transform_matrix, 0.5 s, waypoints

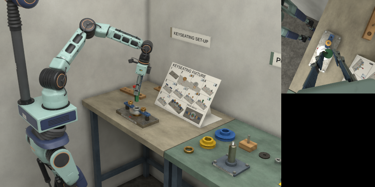R 529 -68 166, -13 17 -98, 76 65 1, 37. Base. Camera -692 -1642 988, 57 72 -39, 78 -62 -1
matrix: -0.633 0.762 -0.134 0.529 0.743 0.647 0.169 -0.068 0.215 0.007 -0.977 0.166; gripper: 0.037
base: 0.000 0.000 0.000

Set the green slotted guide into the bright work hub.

matrix: -0.685 0.713 -0.149 0.507 0.696 0.701 0.157 -0.093 0.216 0.004 -0.976 0.149; gripper: 0.027
